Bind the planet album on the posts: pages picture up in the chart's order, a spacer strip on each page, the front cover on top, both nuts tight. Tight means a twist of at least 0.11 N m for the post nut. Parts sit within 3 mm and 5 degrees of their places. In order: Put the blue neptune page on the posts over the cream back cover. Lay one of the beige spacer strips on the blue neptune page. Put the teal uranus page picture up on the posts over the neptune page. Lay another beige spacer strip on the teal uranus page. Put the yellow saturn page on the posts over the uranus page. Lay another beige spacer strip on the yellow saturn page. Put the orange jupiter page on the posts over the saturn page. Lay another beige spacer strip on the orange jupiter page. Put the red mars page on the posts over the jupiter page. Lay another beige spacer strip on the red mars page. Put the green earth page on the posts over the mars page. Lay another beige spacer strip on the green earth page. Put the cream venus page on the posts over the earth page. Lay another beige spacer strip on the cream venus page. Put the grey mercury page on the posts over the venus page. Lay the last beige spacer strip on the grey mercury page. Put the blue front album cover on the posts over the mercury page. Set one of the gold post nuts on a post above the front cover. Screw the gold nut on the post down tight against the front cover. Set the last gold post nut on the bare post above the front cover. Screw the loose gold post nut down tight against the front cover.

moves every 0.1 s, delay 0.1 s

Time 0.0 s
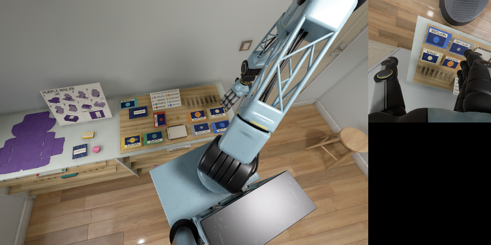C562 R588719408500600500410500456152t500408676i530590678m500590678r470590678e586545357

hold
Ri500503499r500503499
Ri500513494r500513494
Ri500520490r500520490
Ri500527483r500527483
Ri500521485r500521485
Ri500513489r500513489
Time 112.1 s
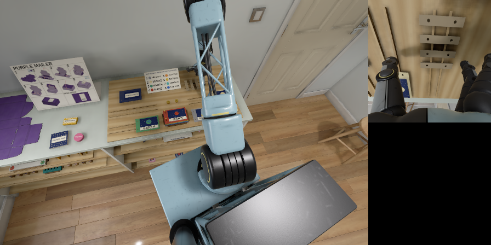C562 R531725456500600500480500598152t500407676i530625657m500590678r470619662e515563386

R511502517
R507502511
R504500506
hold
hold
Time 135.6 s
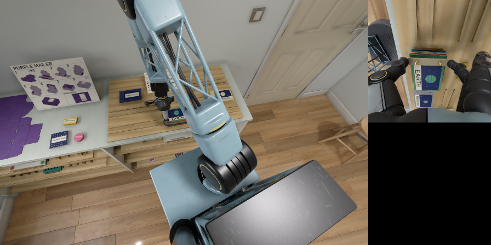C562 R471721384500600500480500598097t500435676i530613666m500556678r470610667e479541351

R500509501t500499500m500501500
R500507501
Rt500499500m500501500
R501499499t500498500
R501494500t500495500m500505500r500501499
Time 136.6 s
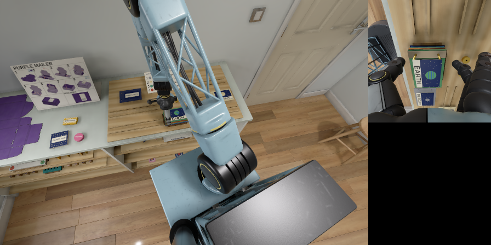C562 R477720387500600500487500599123t500425676i530618663m500571678r470620661e483540353

R557495525500525500500t500489500m500511500r500502498e529499515
R560497528500527500500t500489500m500510500e527502516
R562499530500530500500m500509500r500502499
R562501530500532500500m500505500
R561503531500532499500
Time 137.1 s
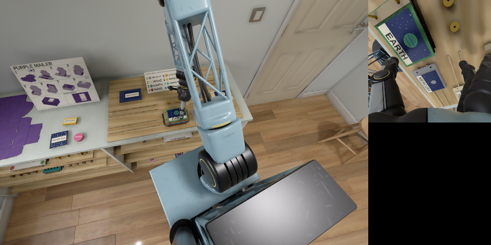C562 R507718400499600500533500594152t500408676i530625657m500589678r470625657e499540361

R561505530500532499500
R560506531501532500500
R561507531501531500500
R561509531501529499500
R558510530500526499500
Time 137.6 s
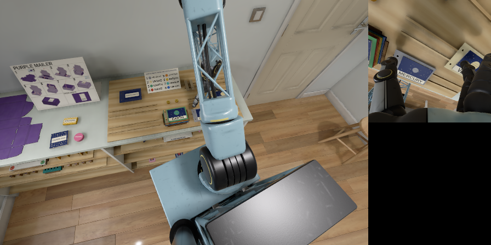C562 R539720417499600500580501559152t500407676i530625657m500591678r470625657e511548373

R554510528501522500500e515526523
R549509525501519500500e515524520
R538507519501514499500
R527505513501509499500
R513502507501504499500
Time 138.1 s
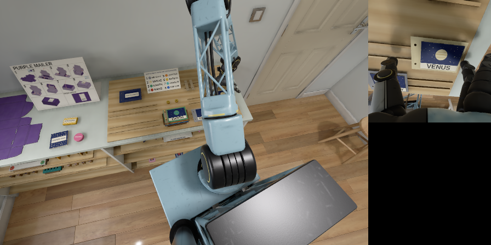C562 R566725430499600499597501524152t500407676i530625657m500591678r470625657e519561385

R504501502
hold
R499500500500500500500
hold
R500500500
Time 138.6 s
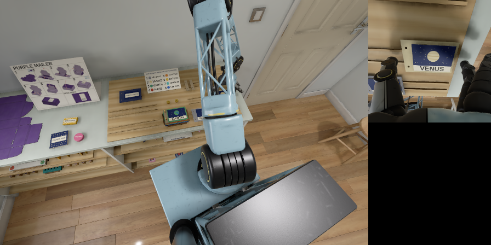C562 R570726432500600500598500520152t500407676i530625657m500591678r470625657e520562386

R500500499
R501503498
R501508498
R501512499
R500513500
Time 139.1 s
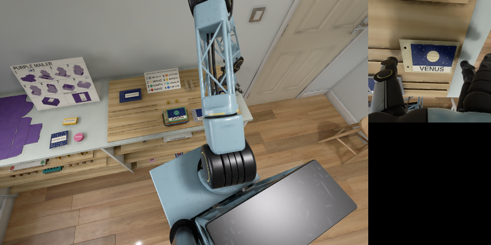C562 R570727432500600500598500520152t500407676i530625657m500591678r470625657e521563387

R500511499
R500509499
R500505500
hold
hold
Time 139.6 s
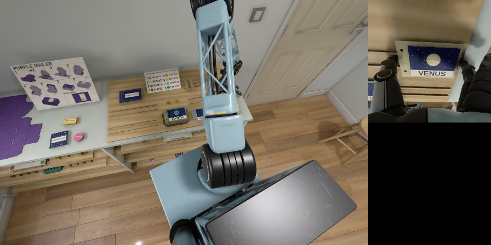C562 R570732431500600500598500520152t500407676i530625657m500591678r470625657e523566389

Rt500502500m500498500
Rt500506500m500494500
Rt500509500m500491500
Rt500506501m500494501
R500499500t500506501m500494501
R500498500t500506501m500495501
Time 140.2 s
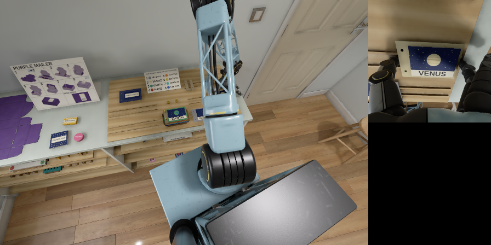C562 R570732432500600500598500520151t500411675i530625657m500586678r470625657e523566389

R500495500t500503501m500497501
R498492499t500503501i500498502m500494502r500497502
R489488493i500495504r500495504
R479485487i500494505m500493502r500494505
R467482481r500492506
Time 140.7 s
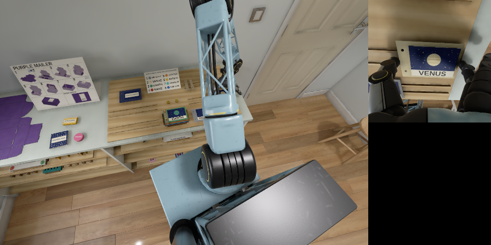C562 R568729430500600500598500520148t500413675i530622659m500584678r470622659e521563387

R460481475i500494504r500492506
R452481471i500494504r500493505
R448481469t500504502i500494504e467474472
R445482467e464475469
R444483466e465477467
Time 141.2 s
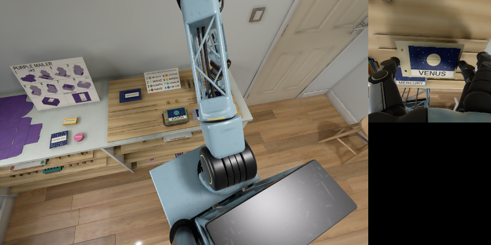C562 R546720417500600501598500520148t500413675i530613666m500584678r470612667e508550374

R444484466e466478465
R444485466e467480464
R444488465e468483464
R445491466i500499501r500499501e470486464
R448494468e472490468
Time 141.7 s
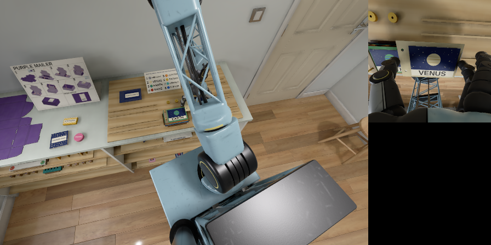C562 R517712399500600501598500520148t500413676i530612667m500584678r470611667e490538356

R452498470e474494472
R458503474e479497479
R465507477e483501486
R475509483e488503495
R484510488e493504501
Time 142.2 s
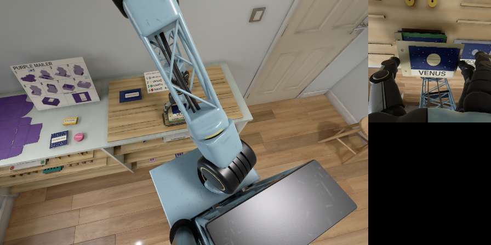C562 R493711384501600500598499520148t500413676i530611668m500584678r470611668e478535342

R492507494e498503503
hold
hold
hold
R499500505
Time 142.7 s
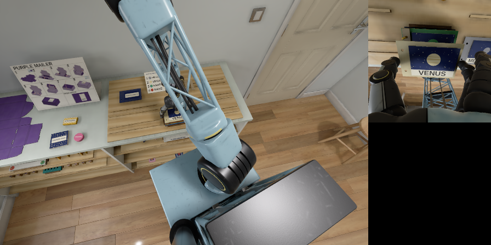C562 R488714381500600500598500520148t500413676i530611668m500584678r470611668e475537342

R498502509
R497504512
R497506514
R498507510
R500508504
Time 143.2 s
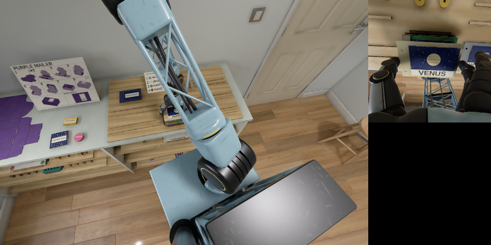C562 R487716386500600500598500520148t500413676i530611668m500584678r470611668e473539344

R501508501
R500507500
R499507500
R500507500
hold
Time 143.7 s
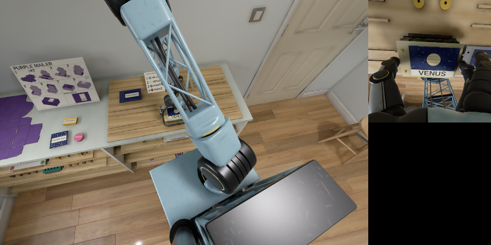C562 R487720387500600500598500520148t500413676i530611668m500584678r470611668e474542348

hold
hold
hold
R500503500t500502500m500495501
R500505500t500501500m500498500
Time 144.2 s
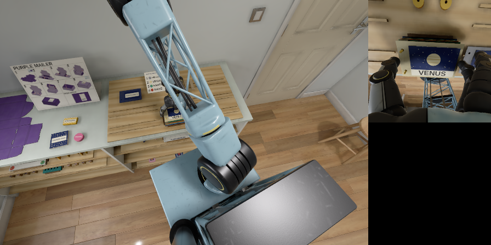C562 R487721387500600500598500520148t500413676i530611668m500584678r470611668e474543350

R501506500t500499500m500501500
R501504500
R500501500m500501501
R499496500t500499500i500502499m500502500r500502499
R500492499t500496500i500507495m500505500r500508494
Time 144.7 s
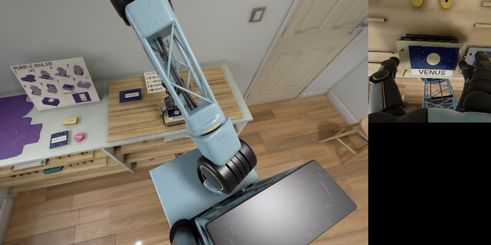C562 R487723387500600500598500520150t500412676i530611668m500585678r470611668e475544352

R500488501500498500500t500496500i500510493r500510492
R498481513500491500500i500509492r500509492
R496476528500483500500i500507494r500507494
R499477542500475500500
R506482552500469500500i500503498
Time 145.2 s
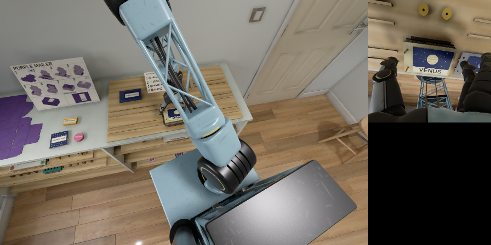C562 R486715392500600500594500533152t500407676i530622659m500591678r470622659e474540346

R515491559500466499500r500501499
R521500562500464500500e520515534
R525508561500464500500e526520541
R528513559500464500500e531522543
R531517557501464500500e535525543
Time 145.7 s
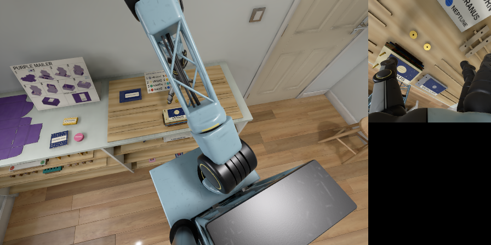C562 R494712422500600499557500582152t500407676i530625657m500590678r470624657e483546359

R532520556501464501500e538527542
R532521553501466501500e538529540
R531521549501469500500e536529535
R525519539501476500500e530526528
R518515529501483501500e523521520
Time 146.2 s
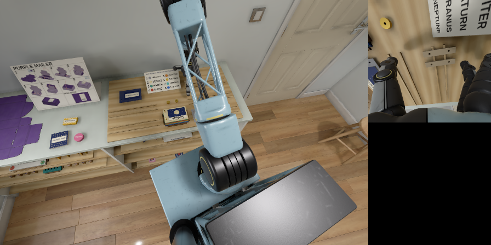C562 R511722451501600499497501600152t500407676i530625657m500590678r470624657e501561381

R509508516501490501500e513511510
R503503505e505503503
Re501498499
hold
Rt500502500m500498500
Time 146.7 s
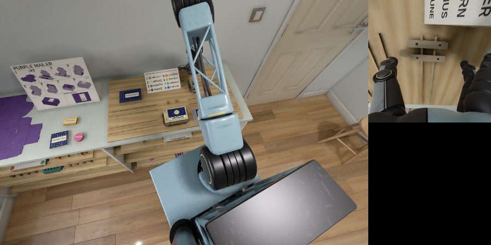C562 R516726459500600500479500598152t500407676i530625657m500590678r470624657e507567386

R500503500t500505500m500494500
R500507500500501500500t500508500m500492500
R500510500t500510500m500491500
R500510500t500511500m500490500
R500509500t500509500m500490500
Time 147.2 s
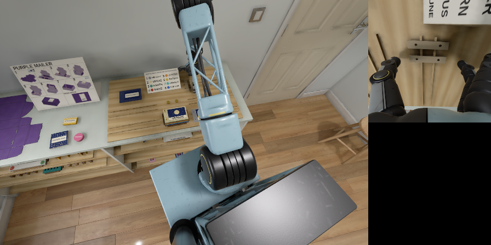C562 R516728459500600500481500598142t500416676i530625657m500581678r470624657e507568387

R500508500t500507500m500490500
R500506500t500506500m500490500
R500504500t500506500m500489500
R500503499t500507500m500488500
Rt500509499m500488500
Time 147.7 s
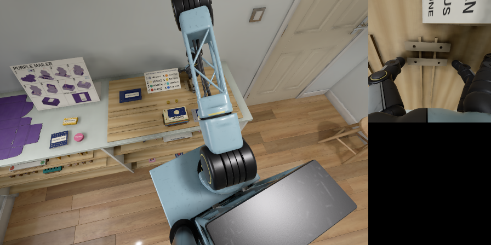C562 R516732459500600500481500598117t500426676i530625657m500567678r470624657e507571389

Rt500510500m500489501
Rt500510500m500494501
Rt500510500m500494500
Rt500510500
Rt500509500
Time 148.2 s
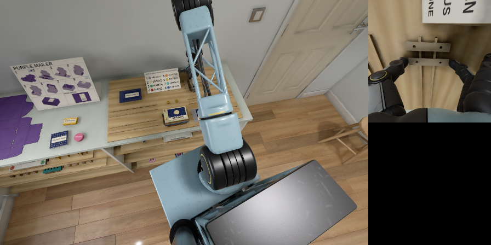C562 R516732459500600500481500598101t500435676i530625657m500560678r470624657e507571389

Rt500499501r500499501
R500501500t500499501i500496503m500494501r500495504
R500500500i500495505r500494505
R500497499t500503500i500494505m500493501r500493505
R499493497500501500500t500504500i500493506r500494505
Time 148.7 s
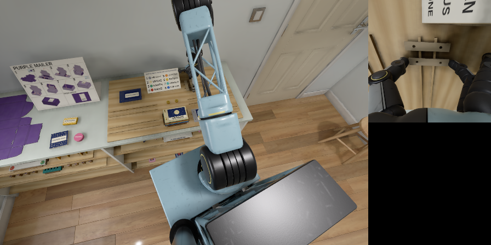C562 R516732459500600500481500598099t500436676i530621660m500558678r470620660e507571389

R497488489t500505500m500495500r500495504
R495484477500502500500t500504500i500497502r500496503
R491482464500503500500i500501499r500495503
R487481456500503500500
R481481449499503500500i500498501
